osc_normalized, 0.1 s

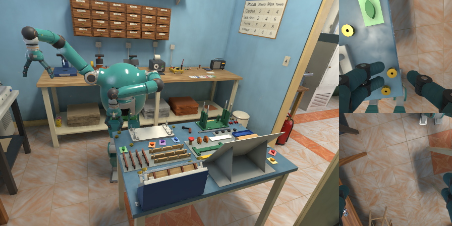R 373 -481 407, 0 0 -100, 0 100 0, 126, tips 0 -75 146, 12 74 147, -12 74 147. L 506 -41 113, 0 0 -100, 0 -100 0, 31, tips 0 25 146, 12 -23 147, -12 -23 147. Base. Camera 1636 63 805, -87 19 -45, 17 98 9

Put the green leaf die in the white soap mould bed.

[0.000, 0.000, 0.000, 0.000, 0.000, 0.000, -1.00, 0.000, 0.000, 0.000, 0.000, 0.000, 0.000, 0.000, 0.000, 0.000, 0.077, 0.040, -0.002, 0.000, 0.001, 0.042, 0.52, 0.000, 0.000, 0.000, 0.000, 0.000, 0.000, 0.000, 0.000, 0.000, 0.000, 0.000, 0.000]
